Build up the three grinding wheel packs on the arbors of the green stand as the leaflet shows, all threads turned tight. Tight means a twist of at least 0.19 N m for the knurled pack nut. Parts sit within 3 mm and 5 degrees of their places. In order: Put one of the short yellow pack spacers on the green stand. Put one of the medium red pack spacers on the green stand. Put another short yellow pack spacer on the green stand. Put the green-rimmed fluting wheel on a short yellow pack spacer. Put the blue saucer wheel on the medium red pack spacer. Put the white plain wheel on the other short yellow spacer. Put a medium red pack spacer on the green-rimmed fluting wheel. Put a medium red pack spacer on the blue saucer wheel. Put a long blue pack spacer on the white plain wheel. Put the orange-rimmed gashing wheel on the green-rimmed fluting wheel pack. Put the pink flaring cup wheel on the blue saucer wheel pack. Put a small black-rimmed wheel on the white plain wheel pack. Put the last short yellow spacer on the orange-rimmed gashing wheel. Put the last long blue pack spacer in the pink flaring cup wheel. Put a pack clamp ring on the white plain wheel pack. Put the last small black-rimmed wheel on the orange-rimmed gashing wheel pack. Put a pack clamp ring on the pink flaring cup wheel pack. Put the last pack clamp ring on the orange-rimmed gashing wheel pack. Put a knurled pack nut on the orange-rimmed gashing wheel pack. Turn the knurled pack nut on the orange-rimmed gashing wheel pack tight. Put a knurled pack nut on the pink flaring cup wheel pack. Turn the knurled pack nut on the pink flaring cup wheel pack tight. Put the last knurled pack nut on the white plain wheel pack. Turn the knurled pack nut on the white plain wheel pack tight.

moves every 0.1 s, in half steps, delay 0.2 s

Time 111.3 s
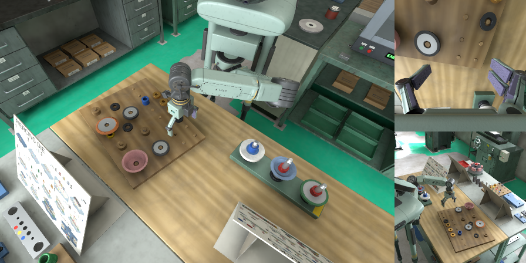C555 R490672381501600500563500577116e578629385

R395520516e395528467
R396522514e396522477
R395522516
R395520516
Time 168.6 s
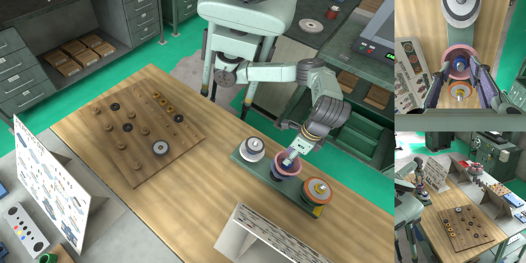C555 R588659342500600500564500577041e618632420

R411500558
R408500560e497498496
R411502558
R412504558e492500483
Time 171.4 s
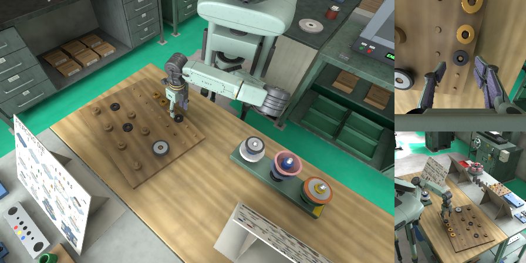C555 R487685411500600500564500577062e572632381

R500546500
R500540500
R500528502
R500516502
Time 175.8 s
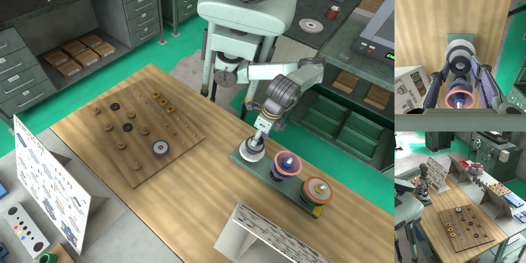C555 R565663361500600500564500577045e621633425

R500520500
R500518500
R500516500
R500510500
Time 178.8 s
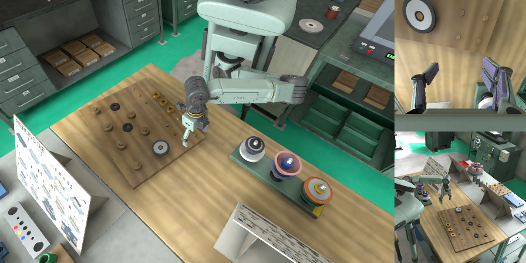C555 R503675369501600501564499577091e589630390

R400532490
R414528492
R438522493
R460514495
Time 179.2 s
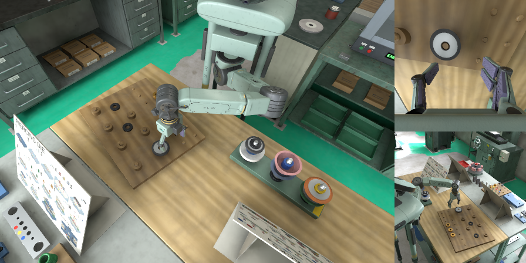C555 R481682367501600501564499577091e569633379

R478508495
R490504497
hold
hold
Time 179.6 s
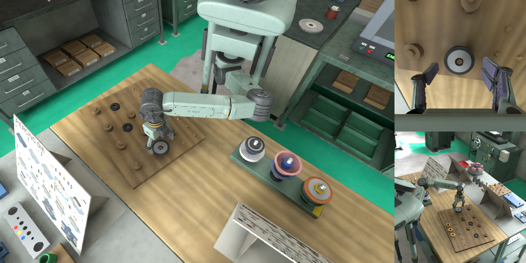C555 R471685367500600500564499577091e560634377

hold
R500516500
R500532500
R500536498
R500532498
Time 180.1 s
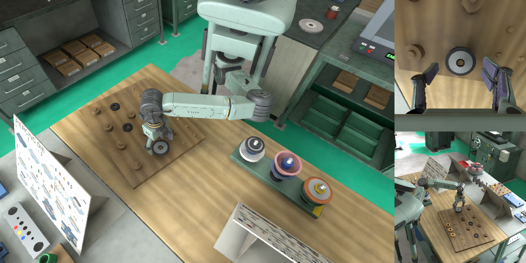C555 R471687366500600500564500577091e560635376

R500520500
hold
hold
R500500500500500500470
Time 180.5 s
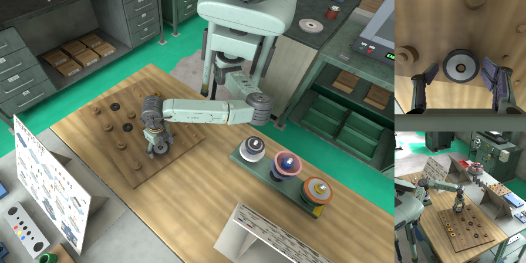C555 R470693366500600500564500577091e560638375

R500500500
hold
hold
hold
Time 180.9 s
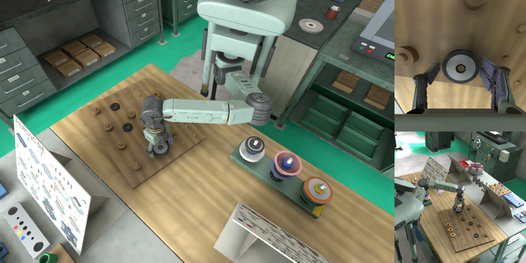C555 R471693366500600500564500577083e560638375

hold
hold
hold
hold
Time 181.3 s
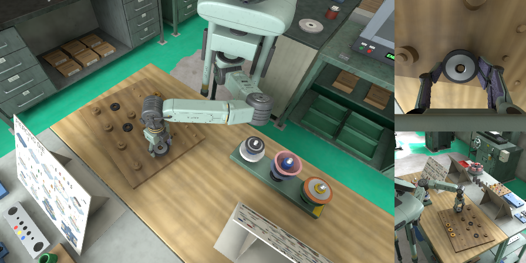C555 R471693366500600500564500577074e560638375

hold
R500476500
R504452500
R518430502
R538422503
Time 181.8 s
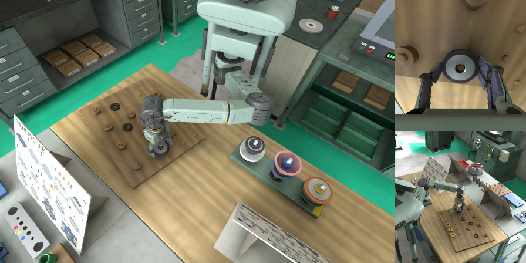C555 R471692366500600500564500577074e560637376

R566436506
R592454509
R606464509
R608466509
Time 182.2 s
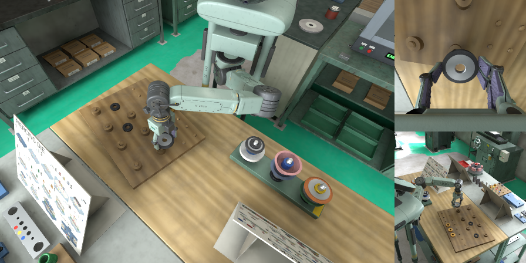C555 R479677367499600500564501577074e567631380

R607468511
R607468511
R608468509
R606468507
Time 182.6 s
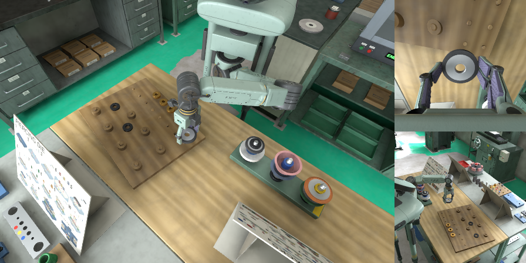C555 R501669369499600500564501577074e587631388

R606470505
R609472501e564494570
R608476489500500498500e559486578
R609478479e549484576
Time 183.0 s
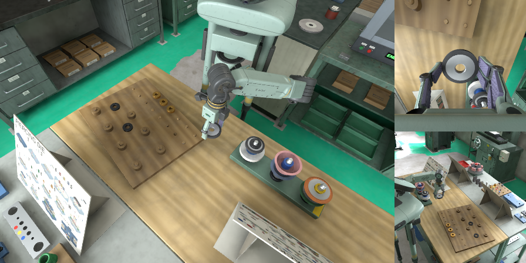C555 R525662370499600500564501577074e604634400

R603484468e537488563
R600490458e527496546
R599494447e519500530
R596498439e509496523
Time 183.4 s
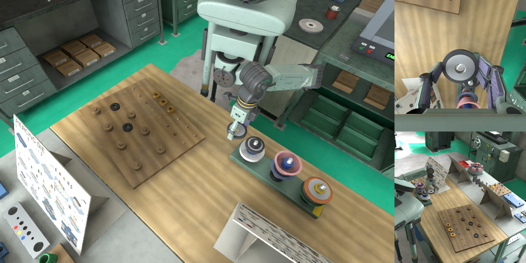C555 R550657365499600500564500577074e617632417

R594498435e505498511
R590500436e502506498
R592502435
R593502433
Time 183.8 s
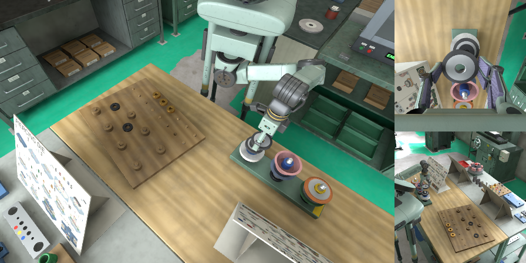C555 R569656354499600501564500577074e618632420

R590500434
R590500434
R591504432
R589508432
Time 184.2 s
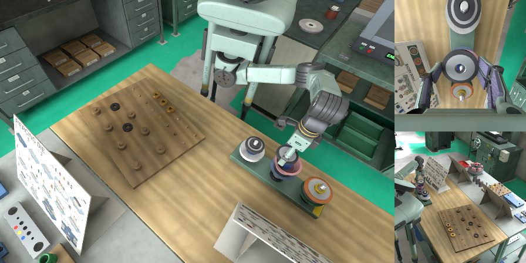C555 R589656340499600501564500577074e617634416

R584516434
R578524439
R558524451
R537520464
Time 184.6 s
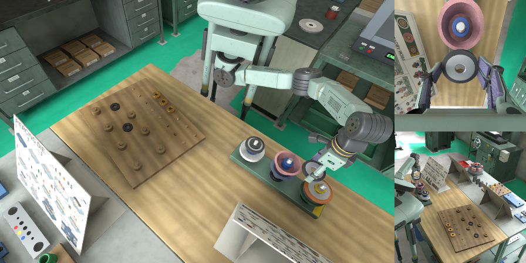C555 R608658326499600501564500577074e611635407

R518512480
hold
hold
hold
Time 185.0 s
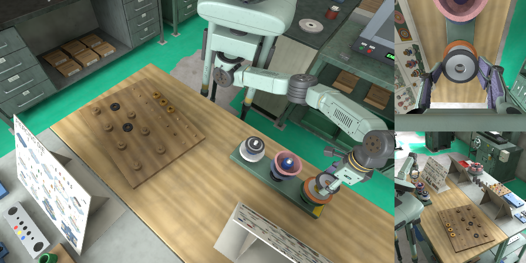C555 R617662318499600500564500577074e606636400

hold
hold
R498500498
hold
hold
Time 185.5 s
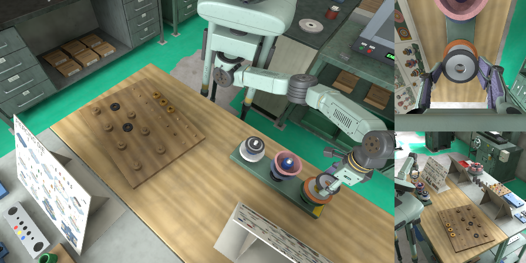C555 R617662318500600500564500577074e606636400

hold
R500512502
R502522502
R502526502
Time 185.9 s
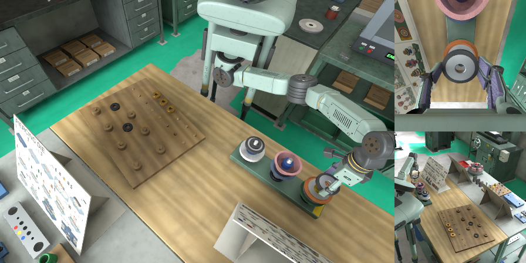C555 R617662318500600500564500577074e606636400

R500522502
R500520500
R500520500
R500520500
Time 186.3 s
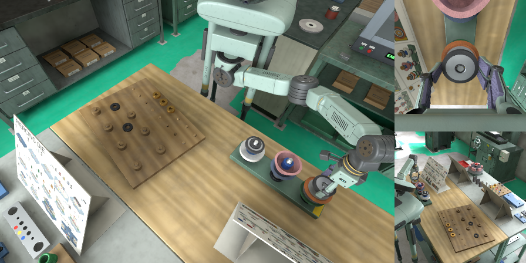C555 R617668318500600500564500577074e609639402

R500518500
R500510500
R500504500
hold
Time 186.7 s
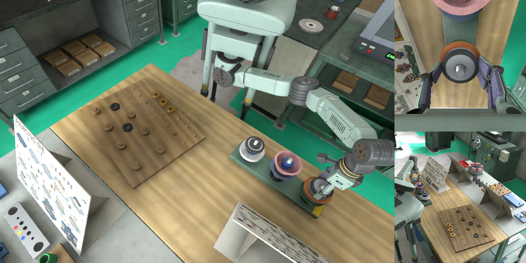C555 R617672318500600500564500577074e611641403

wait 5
R502498502
hold
R500498500
hold
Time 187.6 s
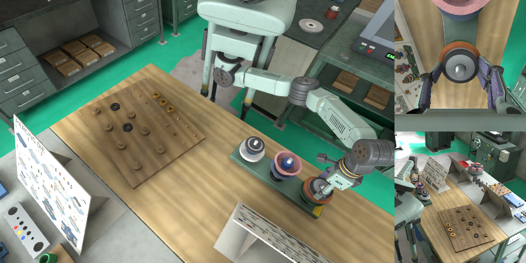C555 R618672318500600500564500577074e611641403

R500500500500500500513
hold
hold
hold
hold
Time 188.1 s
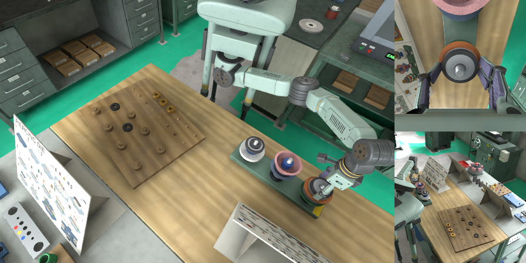C555 R618672318500600500564500577082e611641403

hold
R500488500
R500466500
R494442503
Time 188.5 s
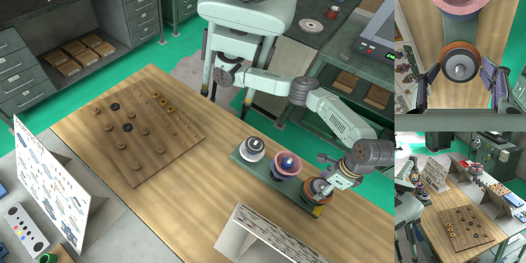C555 R618671318500600500564500577087e611641403

R485426510
R465432526500500500475
R436460545
R418488559
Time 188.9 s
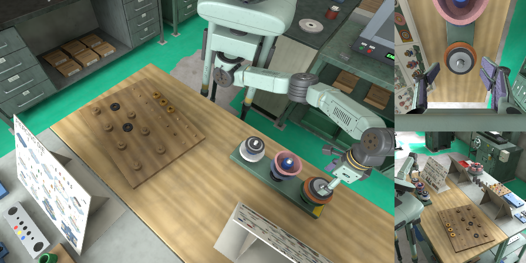C555 R614657321500600500564500577087e607634403

R412500564
R407500567
R407500567e519486541
R410502566e514482538
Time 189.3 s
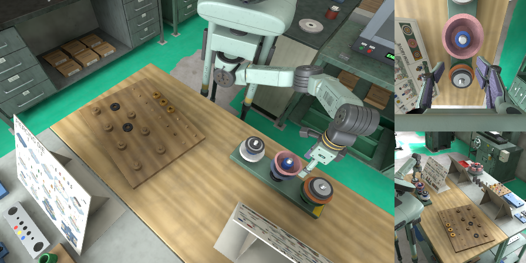C555 R598656332501600499564500577064e614633411

R410502566e512498522
R406502565e509506509
R408502565
R405502567e498500498
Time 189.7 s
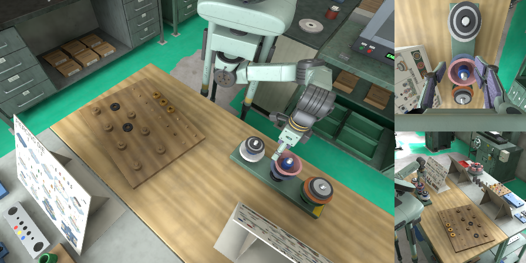C555 R576656348501600499564500577062e618631420

R410500566e495500493
R408502564e490496487
R404504563e485494478
R402508559e479494469
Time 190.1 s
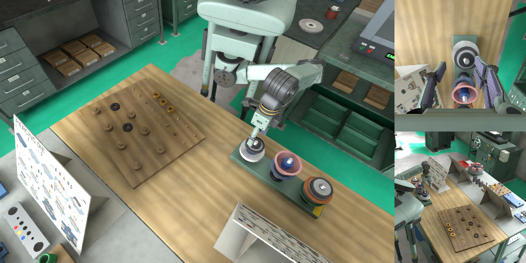C555 R559656361501600499564500577062e618631420

R403512555e473494460
R401514553
R397516550e457486455
R398518546e449484452
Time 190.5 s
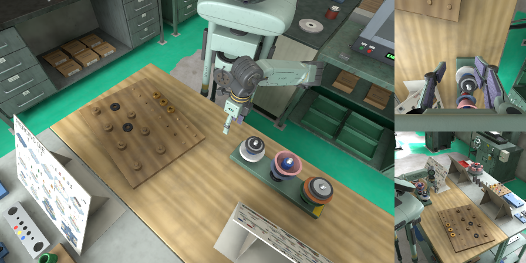C555 R538658373501600499564500577062e613629414

R398520542
R394522542e434484444
R397522540e424502430
R397522540e415516423
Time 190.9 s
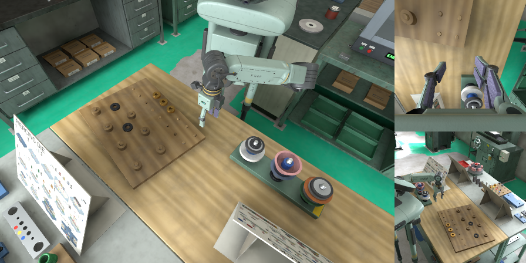C555 R516661383501600499564500577062e602624405

R396524542e405524422
R399522540e401518436
R399522540e399504454
R399522540e392510457
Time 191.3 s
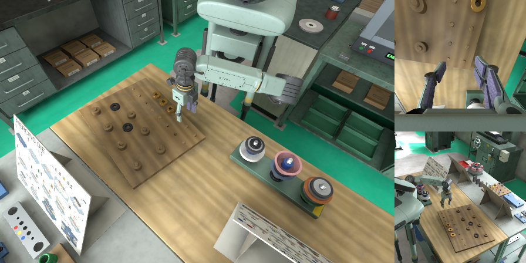C555 R494666392501600500564500577062e584626389

R399522540e389508467
R399522540e386514472
R399520540e384522478
R399522540
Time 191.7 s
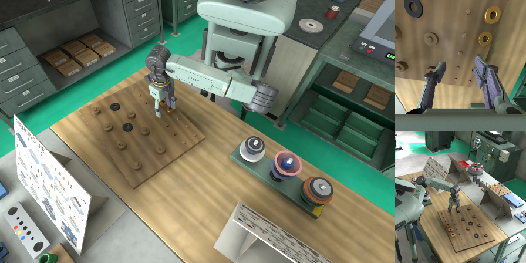C555 R472671401501600500564500577062e560627380

R397522540
R397522540
R399522540e395508518
R397522540e387534515
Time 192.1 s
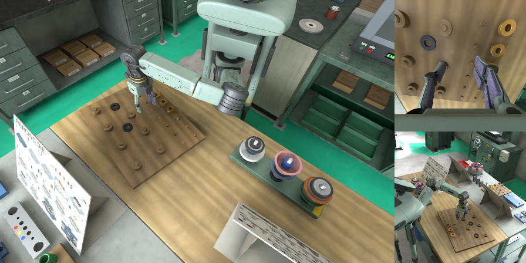C555 R450675410501600500564500577062e536629378

R397522540e389538521
R399522538
R399522538500500502500
R413520534
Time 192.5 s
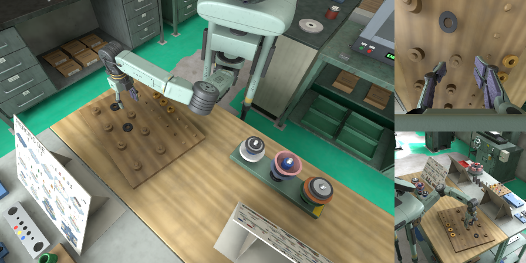C555 R428680419501600500564500577062e512634382

R437514525
R458508515
R477506505
R490504501
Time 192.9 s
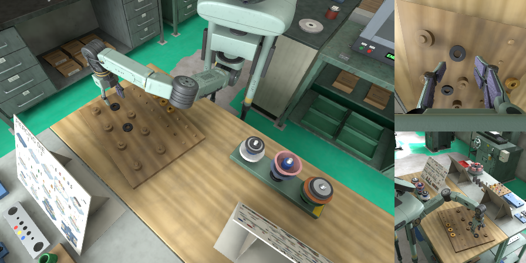C555 R411684426501600500564499577062e495637391

R496500500
hold
R500500500
hold
R500508500
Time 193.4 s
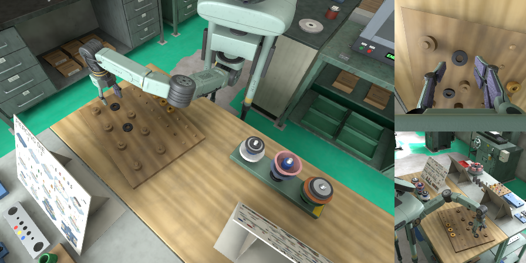C555 R409684426500600500564500577062e492637393

R500520500
R500534498
R500546498
R498544498
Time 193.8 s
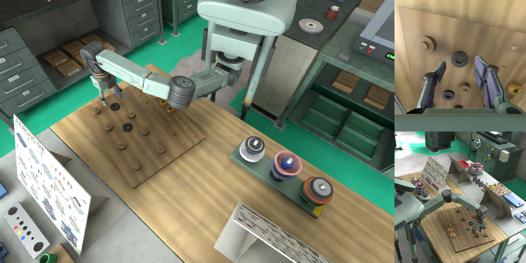C555 R409687426500600500564500577062e492638393

R498536500
R500524500
hold
hold
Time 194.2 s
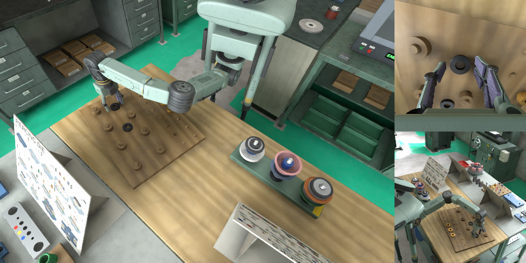C555 R409696426500600500564500577062e492642391

R500498500500500500470
R500500500
hold
hold
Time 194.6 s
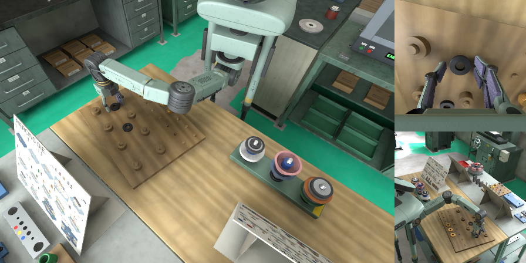C555 R409696426500600500564500577058e492643391

hold
hold
hold
hold
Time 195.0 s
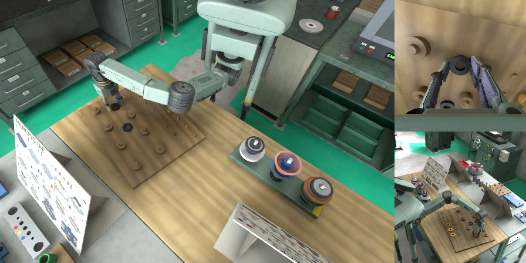C555 R409696426500600500564500577045e492643391

hold
hold
R500478500
R500454500
R504430498
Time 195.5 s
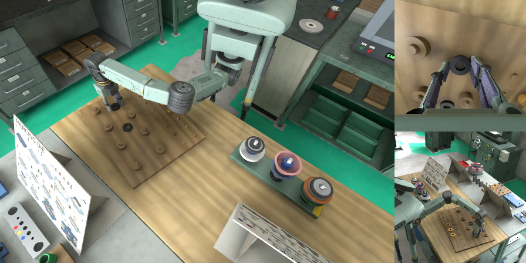C555 R409696426500600500564500577045e492643391

R513418495
R540428485
R570448472
R591468463
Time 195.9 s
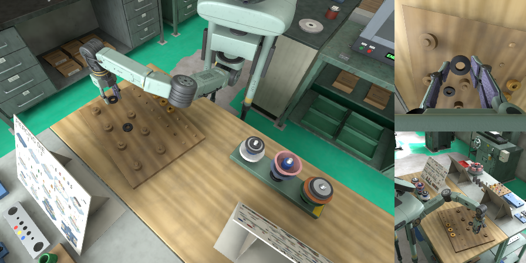C555 R411681425500600500564500577045e493637392

R597478461
R599484462
R601484460
R604484458
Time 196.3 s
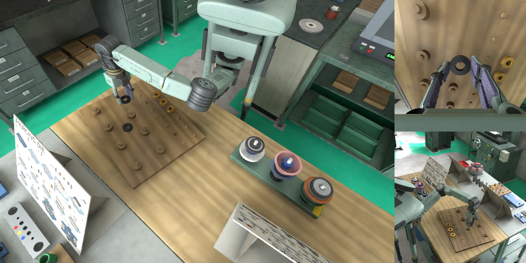C555 R430674417499600500564501577045e510632384

R604484458
R600486460
R600486460
R599484462
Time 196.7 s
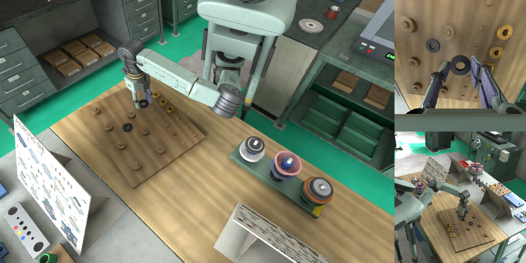C555 R453670408499600500564501577045e532631378

R603484460
R601484460
R600484460e604500521
R601484460e607498529
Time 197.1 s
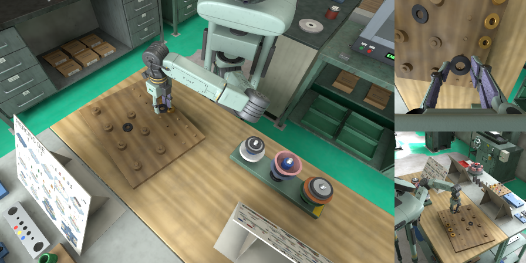C555 R474667400499600500564501577045e554634376

R601484460e606496539
R600486460e601494546
R601484460e600490556
R601482462e593490564
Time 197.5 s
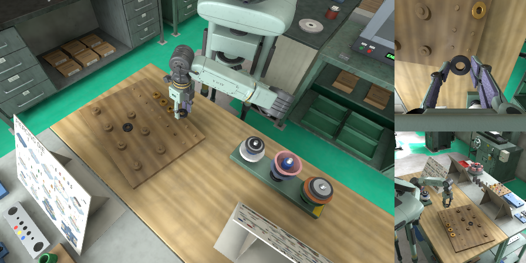C555 R496664391499600500564501577045e577635381

R599484462e586484573
R600484458e577494568
R600484458e568492571
R600486458e559486576
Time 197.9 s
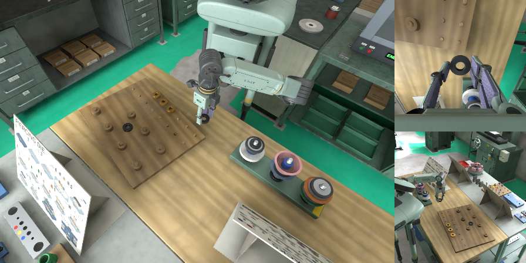C555 R518660382500600500564500577045e598633395

R598488455e550488568
R596490451e538500551
R597492449e530496550
R595494445e525500541
